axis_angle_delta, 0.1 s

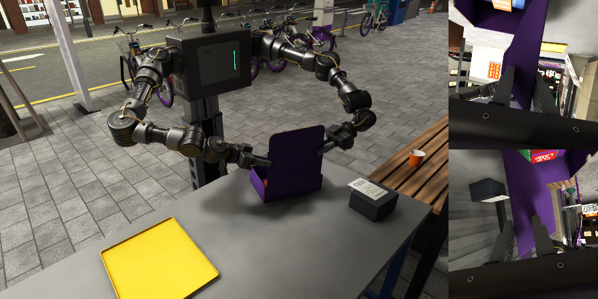R 576 -99 190, 27 86 -43, -96 28 -5, 25. L 636 101 190, -25 -87 -42, 96 -29 4, 25. Base. Camera 1250 -659 747, -75 43 -50, 53 84 -7

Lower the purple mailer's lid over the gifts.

right position: 0.8 0.5 0.1; rotation: 0.67 -0.73 0.13 0.2; gripper: 1.4
left position: 0.4 -0.8 0.0; rotation: -0.57 -0.62 0.54 0.2; gripper: 1.4
base: 0.0 0.0 0.0
